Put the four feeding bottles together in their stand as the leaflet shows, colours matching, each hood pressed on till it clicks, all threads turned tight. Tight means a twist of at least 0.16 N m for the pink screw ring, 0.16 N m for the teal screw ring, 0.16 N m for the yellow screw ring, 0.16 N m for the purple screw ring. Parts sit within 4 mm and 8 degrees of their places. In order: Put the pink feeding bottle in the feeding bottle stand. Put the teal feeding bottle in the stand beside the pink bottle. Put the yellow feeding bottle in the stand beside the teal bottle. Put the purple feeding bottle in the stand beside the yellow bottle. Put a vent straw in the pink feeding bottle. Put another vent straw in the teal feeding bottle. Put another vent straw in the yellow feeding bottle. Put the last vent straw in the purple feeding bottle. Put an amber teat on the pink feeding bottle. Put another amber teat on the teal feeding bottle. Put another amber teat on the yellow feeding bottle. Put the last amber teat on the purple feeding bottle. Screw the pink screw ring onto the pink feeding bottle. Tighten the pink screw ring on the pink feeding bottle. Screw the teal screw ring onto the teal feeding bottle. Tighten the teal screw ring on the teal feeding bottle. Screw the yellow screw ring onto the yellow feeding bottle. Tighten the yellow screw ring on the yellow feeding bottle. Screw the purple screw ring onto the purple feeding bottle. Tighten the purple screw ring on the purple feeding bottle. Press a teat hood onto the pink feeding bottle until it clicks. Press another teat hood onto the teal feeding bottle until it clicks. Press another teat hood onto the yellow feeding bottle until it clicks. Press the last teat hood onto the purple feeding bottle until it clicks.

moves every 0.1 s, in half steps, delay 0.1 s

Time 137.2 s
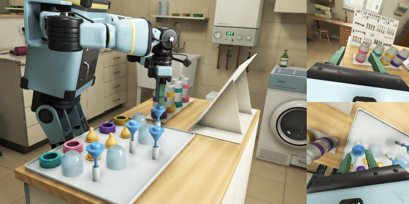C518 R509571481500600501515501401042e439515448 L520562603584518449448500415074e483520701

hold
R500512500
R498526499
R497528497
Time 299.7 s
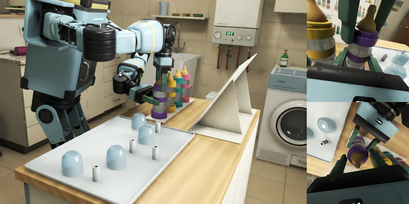C518 R510569520500600501470500595070e460522461 L513583517584517449448500415057e486550617

R500500500500498500500
hold
R500500500500500500495
hold
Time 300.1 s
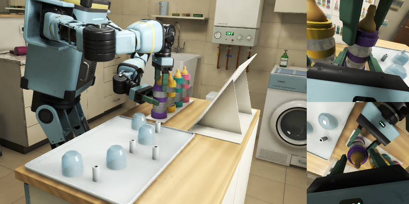C518 R510569520500600500469500595066e460522461 L513583518584517449448500415057e486550617

R500500500500500500495
hold
R500500500500500500495
hold
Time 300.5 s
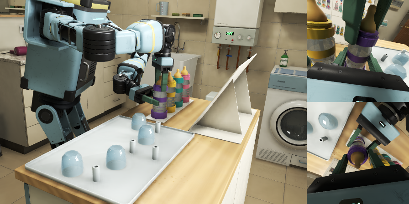C518 R510569520500600500469500595058e460522461 L513583518584517449448500415057e486550617

R500500500500500500495
hold
R500500500500508500500
R500500500500546500500
R500502500500588500500
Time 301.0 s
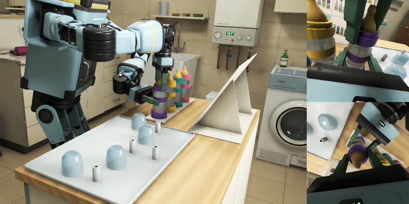C518 R510569520500600500483500598057e460522461 L513583517584517448448500415057e486550617

R500502500500608500500e500500500
R500502500500612500500
R500502500500612500500
R500502500499612502500
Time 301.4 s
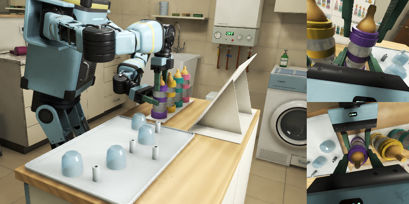C518 R510569520501600501560499580057e460523461 L513583517584517448448500415057e486550617

R500502500499612502500e502502501
R500502500499612502500
R498500499499612502500
R498500499499612502500
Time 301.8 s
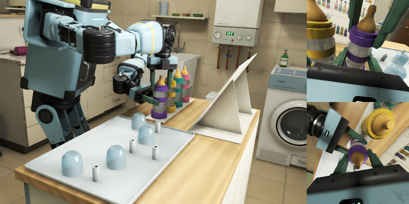C518 R510570520501600501600499498057e460524461 L513583517584518448448500415057e486550617

R500502500499612502500e499502502
R500502500499612502500
R500502500499612502500
R498502499499612502500
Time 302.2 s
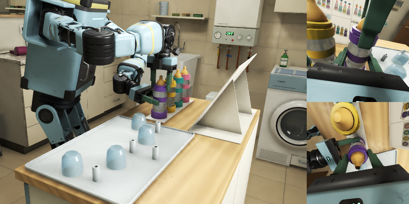C518 R510570520501600501573500432057e460525462 L513583518584518448448500415057e486549617

R498500499499612502500e502502501
R500502500499612502500
R499502502499612502500
R499500502500612500500
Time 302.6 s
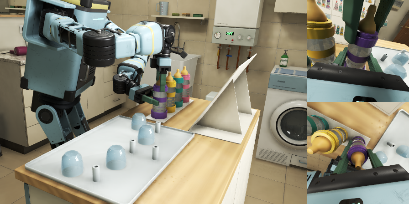C518 R510570520500600500498500400057e460526462 L513583518584518448448500415057e486550617

R500502500500612500500e498502499
R500502500502610501500
R500502500502612501500
R500502500499612502500
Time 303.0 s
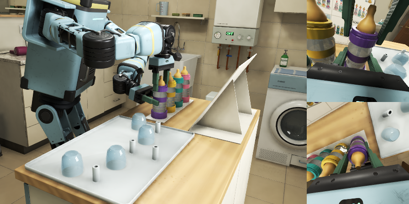C518 R510570520501600501425501434057e460527462 L513583517584517448447500415057e486549617

R500502500499612502500e502502501
R500500500500608500500
R500500500500570500500
R500500500500528500500
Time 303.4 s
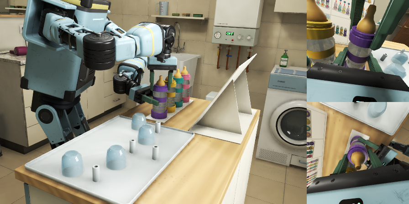C518 R510570520500600501400500496059e460528462 L513583517583518447446500416057e486550617

R500500500500508500505
hold
hold
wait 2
R500500500500502500514 L502500501500498500517
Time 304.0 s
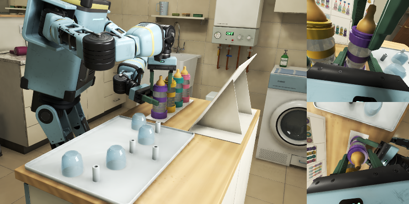C518 R510570520500600501400500499058e460528462 L513583517583517447447500415057e486550617

hold
hold
hold
R500490500 L493498504
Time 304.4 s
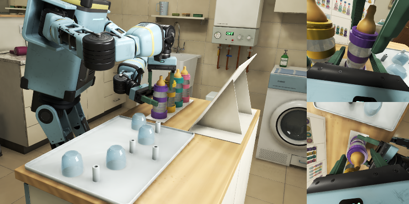C518 R510570520500600501400500499072e460528462 L513583517584517448447500415074e486550617

R500474500 L480496511
R499450496500490500500 L462492522e504498509
R493428490499474502500 L442488535e506500514
R486424477500452500500e490450485 L437486552e509502526
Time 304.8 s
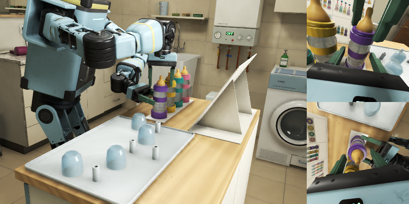C518 R510562519500600501400500494072e460524462 L507582521584517448447500415074e487549619

R477444464500426500500e473444471 L447488568
R474464455500408500500e462460466 L462484581
R472484454499402502500e459484469 L478488589
R472496454499402502500 L491490589
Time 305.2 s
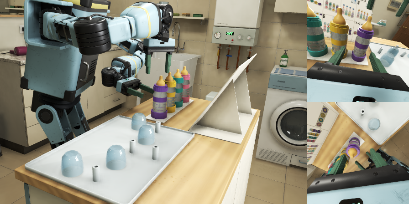C518 R505552511500600501419500441072e453516455 L496579536583518448447500415074e491549631

R472498454500402500500 L495488580
R472510454500402500500 L497494562
R472516454500402500500 L497494539
R472530454499402502500 L498498520
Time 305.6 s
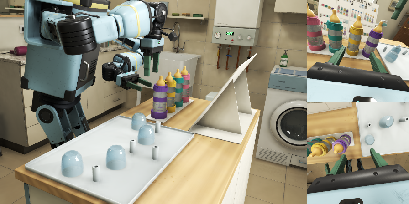C518 R498552502500600500480500402072e443517449 L495577552584517448447500415074e493548641

R472548454499404502500 L502500509
R473568459500412500500
R479584467500428500500
R483590478500450500500
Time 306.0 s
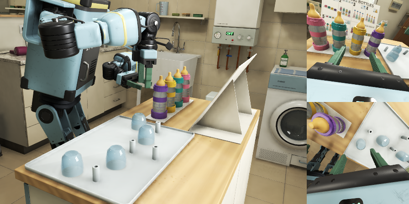C518 R493564492500600500546500411072e432520445 L495577553584517448447500415074e493548643

R491586487500472500500 L500500500
R495570494500486500500
R499546498
R498524499
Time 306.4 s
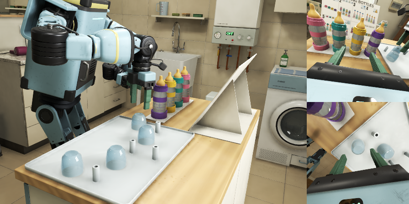C518 R491581490500600500562500422072e429524445 L495577553584517448447500415074e493548642

hold
R500502500
hold
R500500500
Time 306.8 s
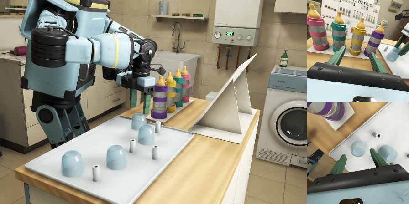C518 R491583490500600500562500422072e429524445 L495577553584517448447500415074e493548642

hold
hold
R500518500
R500538500
R500556500
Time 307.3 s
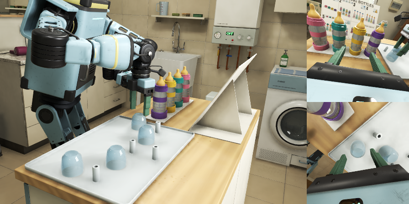C518 R491587490500600500562500422072e429526445 L495577553584517448447500415074e493548642

R500560500
R498554499
R498536499
R500516500
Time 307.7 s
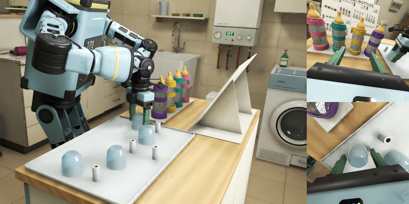C518 R491598490500600500562500422072e429529446 L495577553584517448447500415074e493548642

hold
R500500500
R500500500500498500460
R500500500500498500460
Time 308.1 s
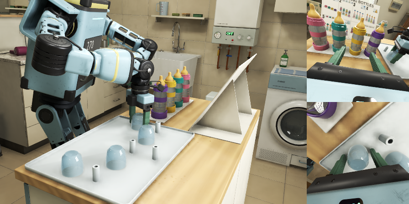C518 R491598490500600500562500422070e429530446 L495577553584517448447500415074e493548642

R500500500500500500460
R500500500500500500460
R500500500500500500490
R500500500500500500490
R500500500500500500490
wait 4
R500480500
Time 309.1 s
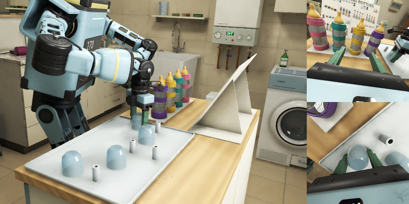C518 R491598490500600500563500422057e429530446 L495577553584517448447500415074e493548642

R500456500
R503426503500502500500e500472494
R507404506e506466495
R509394513500502500500
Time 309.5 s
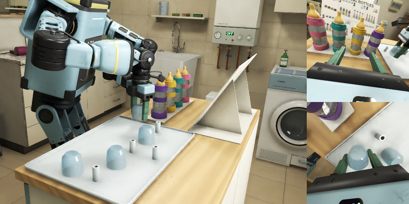C518 R491584491500600500562500422057e429524445 L495577553584517448447500415074e493548642

R513394520500504500500
R518396530499506502500
R524400540499506502500
R532412555500508500500
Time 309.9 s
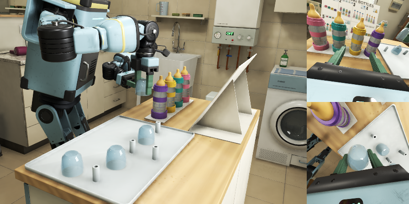C518 R495561497500600500559500419057e437520447 L495577553584517448447500415074e493548642

R539424568500512500500
R545442580500514500500e585468546
R549458587500514500500e584460554
R552478592500516500500e580464561
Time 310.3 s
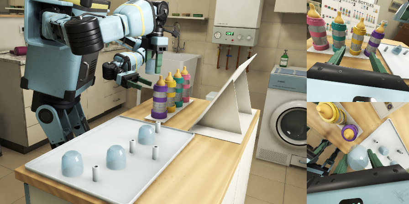C518 R504548513500600499551500414057e455514457 L495577553584517448447500415074e493548642

R553490597502516499500e574468568
R553500597501516498500e570478573
R553502597501516498500
R555502597501516498500
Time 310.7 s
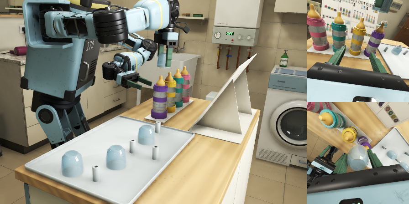C518 R515547534500600500540500408057e472509473 L495577553584517448447500415074e493548642

R555500597501516498500
R553502597500516500500
R552504594500516500500
R553504595501518498500e535488600
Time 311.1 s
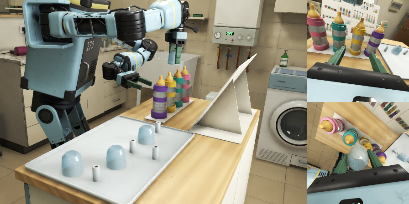C518 R527547555499600500529500404057e483508494 L495577553584517448447500415074e493548642

R552506594501516498500
R549508589501514498500
R543514579501514498500
R532516555501510498500
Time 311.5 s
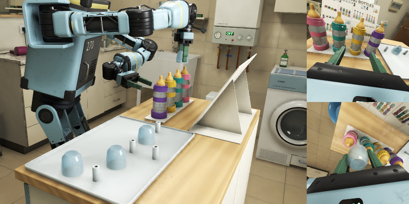C518 R538549574499600500517500401057e488507517 L495577554584517448447500415074e493548642

R519514528501504498500
R508510509
R502504501
hold
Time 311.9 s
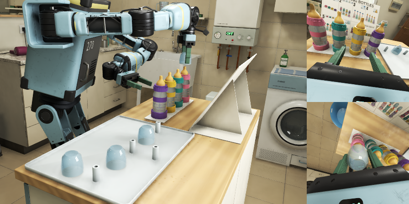C518 R540551578500600500515500401057e488508522 L495577553584517448447500415074e493548642

hold
hold
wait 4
R502526501498500508500
R502550501498500514500
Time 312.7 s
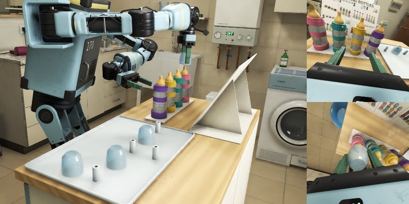C518 R540551578500600500515500401057e489509523 L495577553584517448447500415074e493548642

R501556502497500516500
R502546501499500512500
R500530500498500508500
R500516500
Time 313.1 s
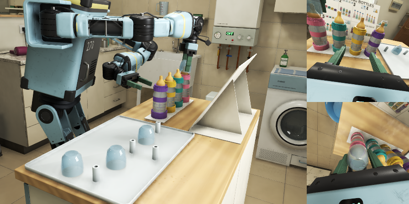C518 R541562578489599499515500401057e488514530 L495577554584517448447500415074e493548642

R496506499501500498500
R492506500501500496500
R494506498503500490500
R498508499502500486500e502498465
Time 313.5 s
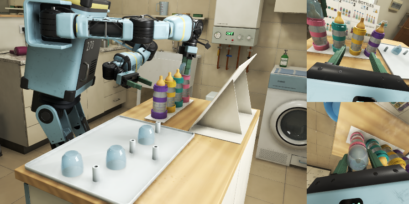C518 R540564578490600498515500401057e489515526 L495577553584517448447500415074e493548642

R501510498502500486500
R502516501501500490500
R500526500501500496500
R500534500500500500500
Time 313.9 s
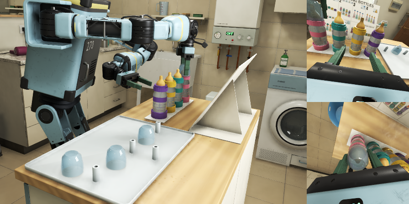C518 R540565578500600500515500401057e489515521 L495577553584517448447500415074e493548642

R500536500
R500530500
R501514498
R500502500
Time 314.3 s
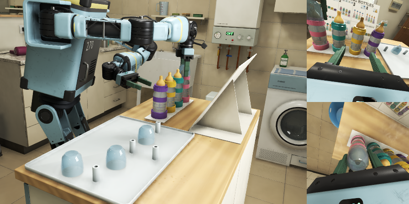C518 R540566578501600500515500401057e489516521 L495577553584517448447500415074e493548642

R500492500
R500484500
R498484499
R498492499
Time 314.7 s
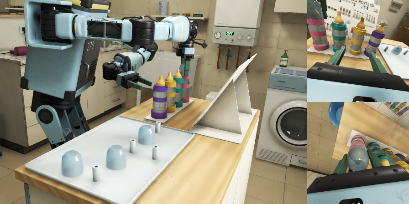C518 R540564578500600500515500401057e489515521 L495577553584517448447500415074e494548642

hold
hold
hold
hold
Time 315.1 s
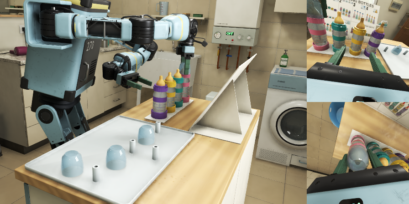C518 R540564578500600500515500401057e489515521 L495577553584517448447500415074e494548642

R498510499
R498518499
hold
R500504500500500500515
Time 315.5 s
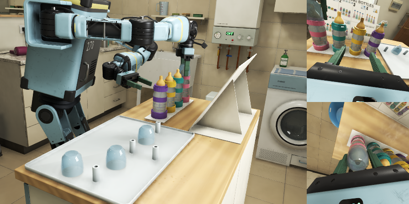C518 R540566578501600500515500401057e489516521 L495577553584517448447500415074e493548642

hold
hold
hold
R500496500
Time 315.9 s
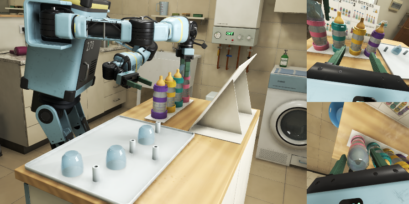C518 R540566578501600500515500401072e489516521 L495577553584517448447500415074e493548642

R500480500
R500460500
R499434498
R497420489e499454496
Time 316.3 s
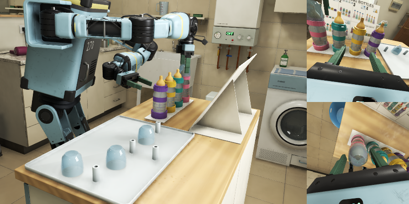C518 R540555578501600500515500401072e489512521 L495577553584517448447500415074e493548642

R488426461e496458463
R476448433499500502503e492474427
R471472408e486492404
R465486398e477500393
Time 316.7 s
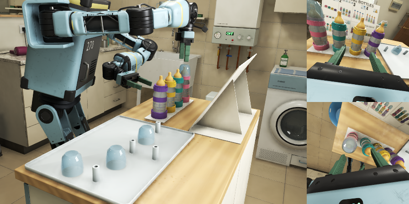C518 R535546565500600500515500401075e487506507 L495577554584518448447500415074e493548642

R464494396
R462504395
R462508395
R464510396
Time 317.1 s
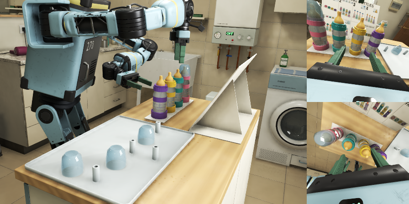C518 R526546540501600500516500401075e479508485 L495577553584517448447500415074e493548642

R464510396e445508411
R462510395e439504416
R462508395
R464510396
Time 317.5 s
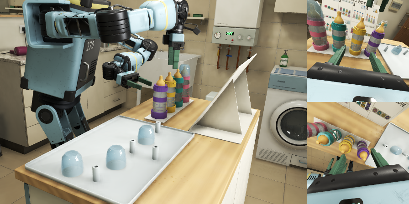C518 R519548520501600500515500401075e466509466 L495577553584517448447500415074e494548642

R464510396
R464508396
R463508398
R463512398
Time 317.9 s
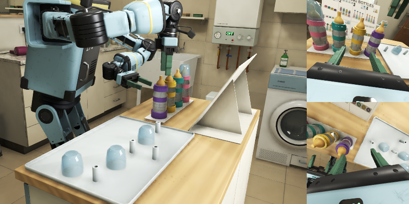C518 R511550498501600500515500401075e450512453 L495577553584517448447500415074e493548642

R463518398e424500459
R465526400
R466538404
R468556411
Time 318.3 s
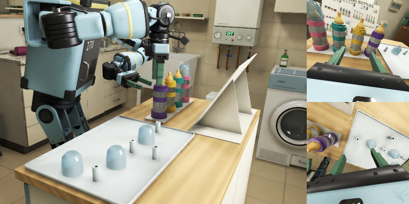C518 R503556476500600500515500401075e434513445 L495577553584517448447500415074e493548642

R473572423
R478584439
R485590460
R490584478
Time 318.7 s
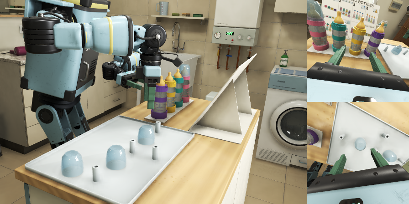C518 R499573463500600500515500401075e424517443 L495577553584517448447500415074e493548642

R495564490
R499540496
R500518500
hold
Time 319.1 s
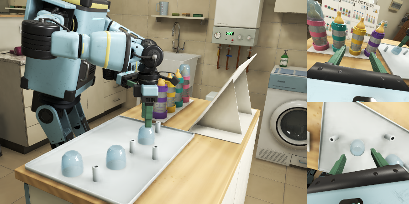C518 R498583461500600500515500401075e424519443 L495577553584517448447500415074e493548642

hold
hold
hold
R502518501
R502538501
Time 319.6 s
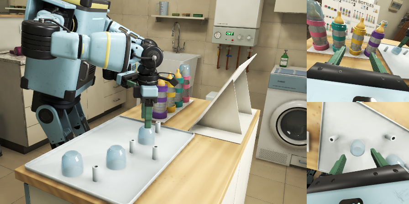C518 R498584461501600500515500401075e424519443 L495577553584517448447500415074e493548642

R501556502
R501562502e513510504
R500552500
R502534501
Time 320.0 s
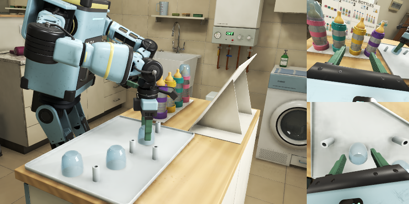C518 R499596462500600500515500401075e426522443 L495577553584517448447500415074e493548642

R500518500
R500506500
hold
R500500500499500502460
R500500500499500502460
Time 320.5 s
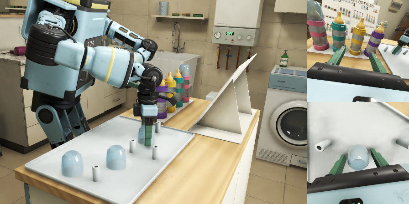C518 R499598462500600500515500401075e427523444 L495577553584517448447500415074e493548642

R500500500500500500460
R500500500500500500460
R498500499500500500490
R500500500500500500490
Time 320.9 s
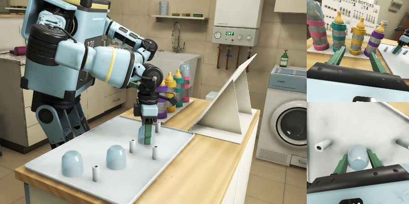C518 R499598462500600500515500401057e427523444 L495577553584517448447500415074e493548642

R500500500500500500490
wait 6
R500482500
R501458502
R503428505
